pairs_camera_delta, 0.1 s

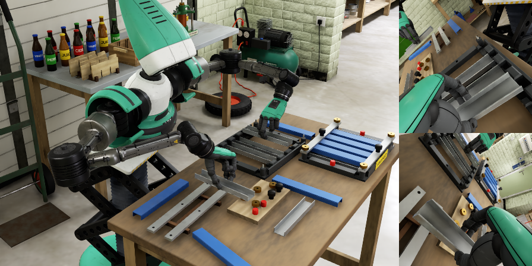R 72 147 1544, 24 93 27, 63 -36 69, 30, tips 14 25 124, 23 70 125, 6 70 125, -10 43 56, -22 42 51. L 257 1 1939, 0 89 45, 64 -35 69, 30, tips 15 -24 124, 23 -69 125, 6 -69 125, -10 -42 56, -22 -42 51. Base. Camera 940, 0 -89 -45

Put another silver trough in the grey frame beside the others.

R: position x=+0 y=+0 z=+0 grip=-15 thumb thumb_x=+2 thumb_y=+28 thumb_z=-10 index index_x=-2 index_y=-15 index_z=-4 middle middle_x=-1 middle_y=-15 middle_z=-5 ring ring_x=+0 ring_y=+0 ring_z=+0 little little_x=+1 little_y=-1 little_z=+1 | L: position x=+0 y=+8 z=+4 rotation rx=+0.0 ry=+0.4 rz=+0.2 grip=-15 thumb thumb_x=+3 thumb_y=-29 thumb_z=-9 index index_x=-2 index_y=+14 index_z=-3 middle middle_x=+0 middle_y=+14 middle_z=-5 ring ring_x=+0 ring_y=+0 ring_z=+0 little little_x=+1 little_y=+1 little_z=+1 | base forward=+0 left=+0 turn_left=+0.0
